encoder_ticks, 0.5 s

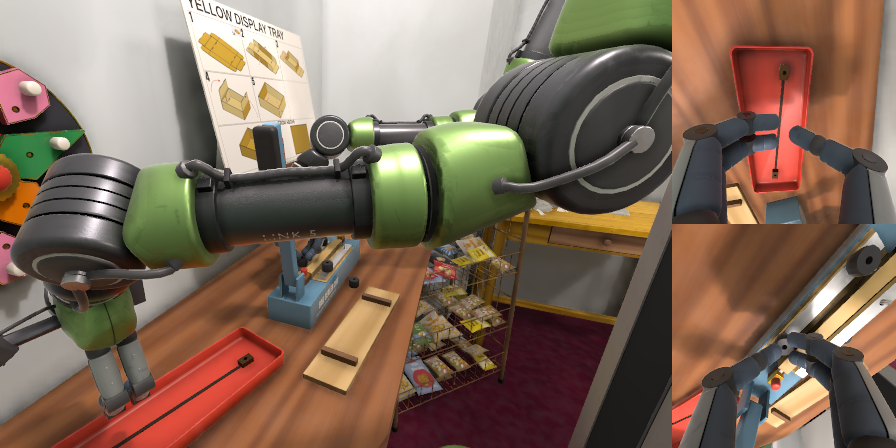R joints -25 13 75 15 -55 153, 543 16 88, -3 -5 -100, -69 -72 6, 6, tips 0 -11 142, 12 12 145, -12 12 145. L joints 25 15 70 36 -57 121, 588 389 78, 7 -2 -100, 93 -35 7, 9, tips 0 14 129, 12 -13 131, -12 -13 131. Torso joints 826. Base. Camera 274 569 382, 31 -88 -35, -94 -34 2
1766,2197,2906,2222,1427,3792,6,0,-11,142,12,12,145,-12,12,145,2332,2216,2846,2463,1403,3430,9,0,14,129,12,-13,131,-12,-13,131,826,0,0,2048

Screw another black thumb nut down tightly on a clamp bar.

1811,2292,2766,2466,1103,3074,34,0,-29,147,12,22,147,-12,22,147,2332,2216,2846,2463,1403,3430,9,0,14,129,12,-12,130,-12,-12,130,826,0,0,2048
